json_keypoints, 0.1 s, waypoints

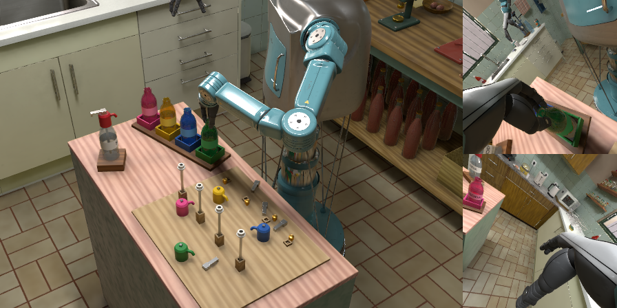R 357 -426 1124, 0 0 -100, 100 0 0, 96, tips 15 -12 123, 21 106 124, 4 106 125. L 382 178 1031, 0 0 -100, -12 99 0, 19, tips 15 -30 125, 24 -63 126, 6 -64 125. Base. Camera 609 1622 2098, -16 -76 -63, -98 20 0
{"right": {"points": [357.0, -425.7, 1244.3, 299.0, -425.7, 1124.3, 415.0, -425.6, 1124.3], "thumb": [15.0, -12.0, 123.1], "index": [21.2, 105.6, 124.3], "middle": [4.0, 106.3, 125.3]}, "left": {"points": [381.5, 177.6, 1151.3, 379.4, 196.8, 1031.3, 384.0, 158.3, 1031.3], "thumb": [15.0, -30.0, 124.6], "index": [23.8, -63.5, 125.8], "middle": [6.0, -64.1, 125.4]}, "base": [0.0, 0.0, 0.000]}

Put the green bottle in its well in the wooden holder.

{"right": {"points": [357.3, -425.6, 1243.9, 299.3, -425.6, 1123.9, 415.3, -425.5, 1123.9]}, "left": {"points": [381.0, 177.6, 1151.4, 378.8, 196.4, 1031.3, 383.8, 158.5, 1031.4], "thumb": [15.1, -29.5, 124.5], "index": [23.8, -64.2, 125.7], "middle": [6.0, -64.9, 125.2]}, "base": [-0.3, -0.6, -0.001]}
